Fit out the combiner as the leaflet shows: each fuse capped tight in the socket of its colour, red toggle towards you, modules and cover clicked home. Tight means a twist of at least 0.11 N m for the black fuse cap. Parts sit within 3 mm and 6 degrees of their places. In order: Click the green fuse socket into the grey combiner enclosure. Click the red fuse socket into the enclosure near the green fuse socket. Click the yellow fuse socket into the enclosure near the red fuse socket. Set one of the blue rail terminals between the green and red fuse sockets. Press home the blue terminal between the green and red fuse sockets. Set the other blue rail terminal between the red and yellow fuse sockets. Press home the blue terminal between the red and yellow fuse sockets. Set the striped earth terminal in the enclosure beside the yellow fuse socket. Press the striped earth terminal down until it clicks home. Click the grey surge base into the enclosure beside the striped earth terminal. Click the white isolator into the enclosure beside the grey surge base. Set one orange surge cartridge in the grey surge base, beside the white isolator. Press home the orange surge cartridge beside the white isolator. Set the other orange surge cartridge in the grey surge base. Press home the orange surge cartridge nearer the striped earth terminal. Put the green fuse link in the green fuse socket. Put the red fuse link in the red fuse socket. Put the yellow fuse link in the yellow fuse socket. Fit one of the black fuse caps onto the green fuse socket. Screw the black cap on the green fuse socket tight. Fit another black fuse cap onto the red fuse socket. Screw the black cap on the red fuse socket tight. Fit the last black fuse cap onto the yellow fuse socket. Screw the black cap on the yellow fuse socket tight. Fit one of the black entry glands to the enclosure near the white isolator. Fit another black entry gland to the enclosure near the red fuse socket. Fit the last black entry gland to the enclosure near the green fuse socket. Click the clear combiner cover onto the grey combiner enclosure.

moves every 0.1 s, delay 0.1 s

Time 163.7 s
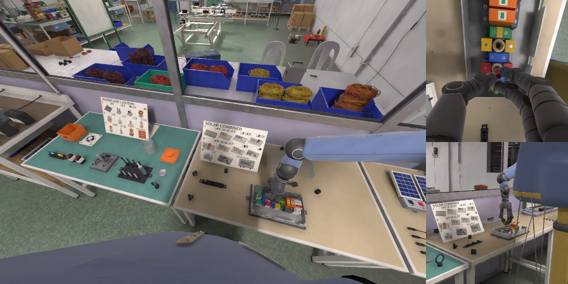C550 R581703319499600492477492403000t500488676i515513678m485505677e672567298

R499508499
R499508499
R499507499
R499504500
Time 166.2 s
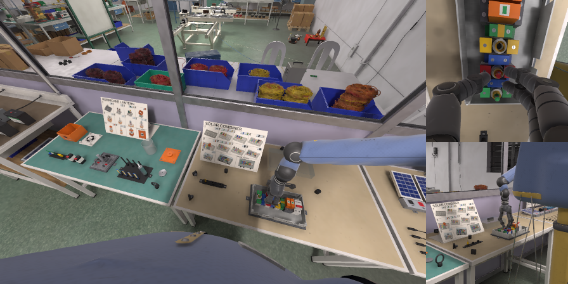C550 R581708319499600492477492403024t500476676i515523678m485522678e671570298

hold
R498492499
R496486500t500496500i500504500m500504500
R484485505t500494500i500506500m500506500e492491513
R469488510
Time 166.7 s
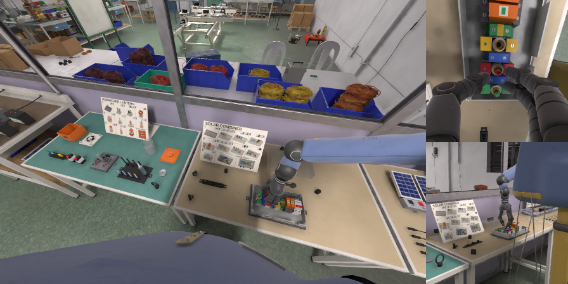C550 R578704320499600493477492403029t500473676i515525678m485525678e670567301

R454493514500500499500
R446498517501500499500
R443500518502500500500e456509543
R443500518502500500500e454508541
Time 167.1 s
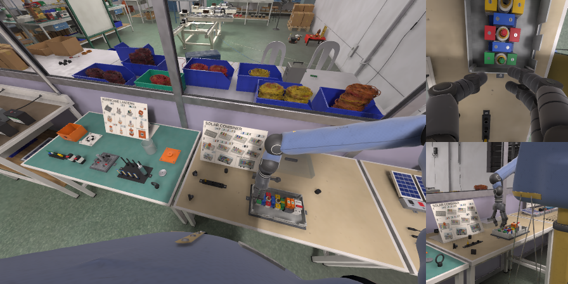C550 R556702327500600494477494403035t500470676i515528679m485528678e652570320

R444499517e453507538
R444500517502500500500
R444500518
R443500518502500500500
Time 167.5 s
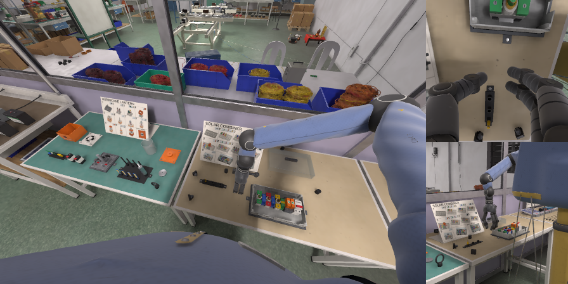C550 R532703335500600496477496403035t500470676i515528679m485528678e630573337

R443500518502500500500e450507526
R444501518502500500500e450506523
R443500518502500500500e450507520
R444500517502500500500e451507517
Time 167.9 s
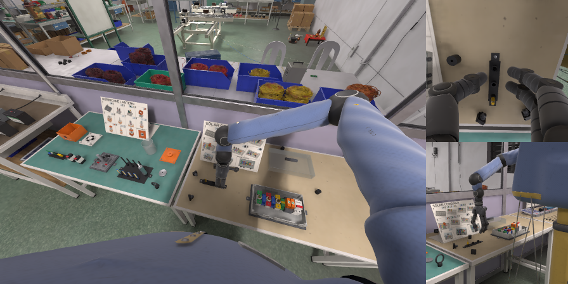C550 R507703343500600498477498403035t500470676i515528679m485528678e606577347

R450500516502500500500e455504514
R457500514502500500500e463504510
R469499509e474503506
R482499505e486502503
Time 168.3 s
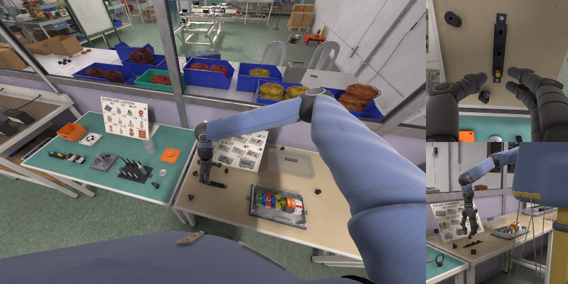C550 R489704349501600499477499403035t500470676i515528679m485528678e588578352

R492500502e496501501
hold
hold
hold
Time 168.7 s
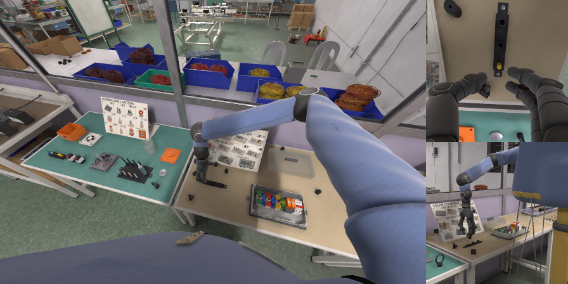C550 R487704350500600500477500403035t500470676i515528679m485528678e586578353

R499505498
R499512497t500504500i500495500m500495500
R499520496501500501500t500505500i500494500m500494500
R499524497
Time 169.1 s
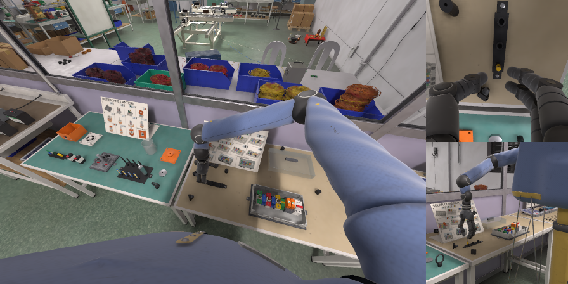C550 R487709349500600500477500403029t500473676i515525679m485525678e586582352

R499522498t500501500i500498499m500498499
R499515498t500504499i500496499m500496499
R499507499t500501500i500499500m500499500
Rt500501500
